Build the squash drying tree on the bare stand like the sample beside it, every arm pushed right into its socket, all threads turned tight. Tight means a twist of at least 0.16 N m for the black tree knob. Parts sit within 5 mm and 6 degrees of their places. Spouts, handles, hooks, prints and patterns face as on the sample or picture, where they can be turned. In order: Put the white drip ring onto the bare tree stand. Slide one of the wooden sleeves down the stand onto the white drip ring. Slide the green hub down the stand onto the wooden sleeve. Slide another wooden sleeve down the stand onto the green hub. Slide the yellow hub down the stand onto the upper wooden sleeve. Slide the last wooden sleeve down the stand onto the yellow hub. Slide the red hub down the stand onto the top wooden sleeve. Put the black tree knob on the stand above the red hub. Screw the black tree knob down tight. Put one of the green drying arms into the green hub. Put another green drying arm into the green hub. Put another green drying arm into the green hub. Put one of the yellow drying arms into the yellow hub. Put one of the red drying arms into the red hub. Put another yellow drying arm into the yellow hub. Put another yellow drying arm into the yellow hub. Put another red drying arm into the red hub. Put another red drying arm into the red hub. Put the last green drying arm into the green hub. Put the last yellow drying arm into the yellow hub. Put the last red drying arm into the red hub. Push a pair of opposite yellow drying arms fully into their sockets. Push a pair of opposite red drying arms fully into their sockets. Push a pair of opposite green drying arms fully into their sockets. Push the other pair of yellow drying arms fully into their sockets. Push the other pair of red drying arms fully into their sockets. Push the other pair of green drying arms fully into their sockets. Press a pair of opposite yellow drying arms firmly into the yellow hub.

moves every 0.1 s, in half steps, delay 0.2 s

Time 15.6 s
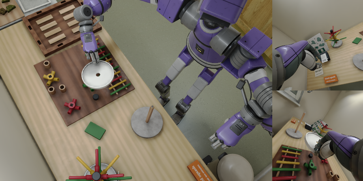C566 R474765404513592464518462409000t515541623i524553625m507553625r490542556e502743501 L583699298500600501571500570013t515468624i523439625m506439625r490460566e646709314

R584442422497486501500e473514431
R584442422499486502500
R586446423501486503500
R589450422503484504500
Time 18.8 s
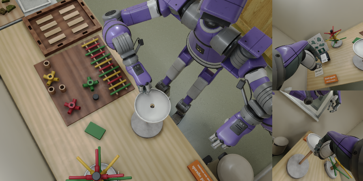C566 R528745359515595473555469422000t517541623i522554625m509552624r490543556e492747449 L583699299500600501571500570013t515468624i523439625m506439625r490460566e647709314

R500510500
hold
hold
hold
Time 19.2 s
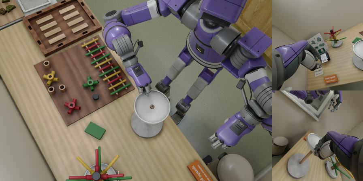C566 R528748359515595472555468422000t517541623i522554625m509552624r490543556e493749450 L583699299500600501571500570013t515468624i523439625m506439625r490460566e647709314

R500518500
R502542501t501525488i498484493m496486492
R502568501e507528524
R500580500
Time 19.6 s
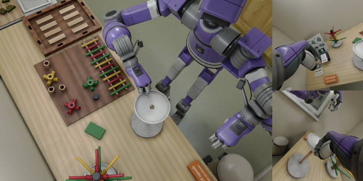C566 R528749359515595472555468422000t517541623i522554625m509552624r490543556e493750451 L584699298500600501571500570013t515468624i523439625m506439625r490460566e647709314

R500588500t501530484i494485493m497486491
R502588501t502534481i493484492m497484489
R502590501502500501500t503537478i493482491m497483488
R502590501t502534481m499484490
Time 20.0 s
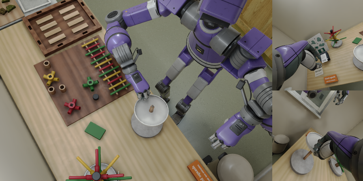C566 R528765359515595472554468422000t517540623i526553625m507551624r490543556e496757456 L583699298500600501571500570013t515468624i523439625m506439625r490460566e646709314

R502588501t502535480
R500586500t502528486i496483492m499487492
R500578500t502525488i497484493m500488493
R500570500
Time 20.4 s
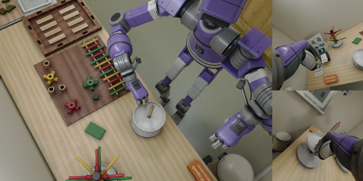C566 R529784359515595473555469422000t515541623i523554625m505552624r490543556e500765460 L583699298500600501571500570013t515468624i523439625m506439625r490460566e646709314

R500554500i498483492
R502540501t501525488i497484493m497487492
R502522501t501527486i495485493m497486491
Rt500533482m496485490
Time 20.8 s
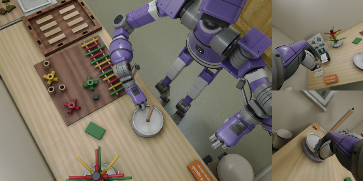C566 R528799359515595473555469422000t516540623i525554625m508552624r490543556e504770462 L583699298500600501571500570013t515468624i523439625m506439625r490460566e646709314

Rt502536480i493483492m496483489
Rt501529485i495485493m498486491
R500500500502500501500t502530485m499486492
R501500498508500502500t502534481i492484492m499485490
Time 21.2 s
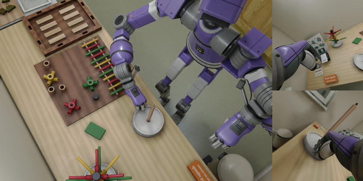C566 R529802359515595473555469422000t516540623i526553625m506552624r490543556e505771463 L584699299500600501571500570013t515468624i523439625m506439625r490460566e646709314

R499498497514500503500t503537478i492482491m499483489
hold
R499498497504498502500t504534481m500484490
R500500500t503526487i497483492m500487492
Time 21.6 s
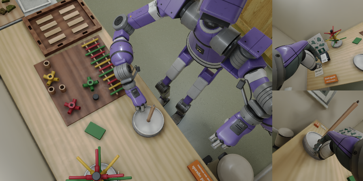C566 R528802359514597478555474420000t515540623i526553625m505552624r490543556e504770460 L584699299500600501571500570013t515468624i523439625m506439625r490460566e646709314

R500500500500500500500
R500500500t502520491i500486493m500490494
Rt502507497i504495498m501496498
Rt501500500i503501500m501500500
